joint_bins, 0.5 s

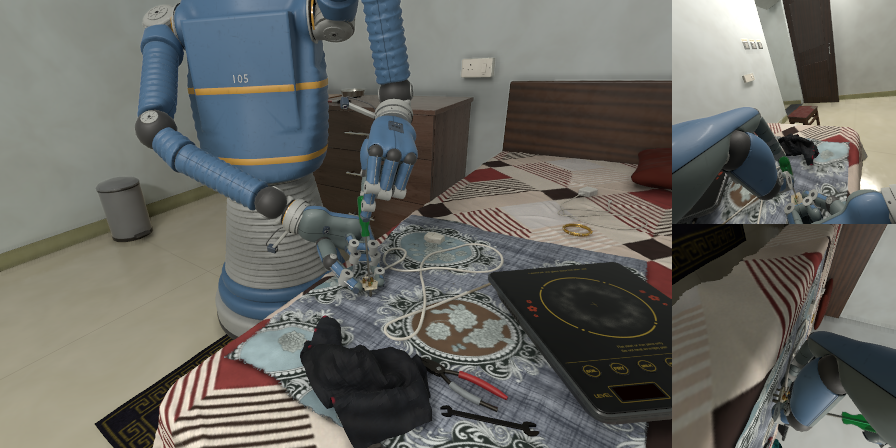R joints 53 -10 79 57 -69 -1 -133, 586 444 24, 73 56 -40, -64 76 -11, 20, tips 26 42 198, 28 105 200, 11 72 101, -19 69 90. L joints 123 15 -25 130 -32 67 30, 568 446 197, 31 -23 -92, -93 -27 -24, 4, tips 26 -54 198, 29 -96 201, 11 -72 101, -19 -69 90. Torso joints 150. Camera 1341 551 518, -89 -20 -41, -19 98 -6

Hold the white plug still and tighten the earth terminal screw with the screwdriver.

128 128 128 128 128 128 128 9 128 128 128 128 128 128 128 128 128 128 128 128 130 129 131 133 139 129 130 0 128 128 128 128 128 128 128 128 128 128 128 128 128
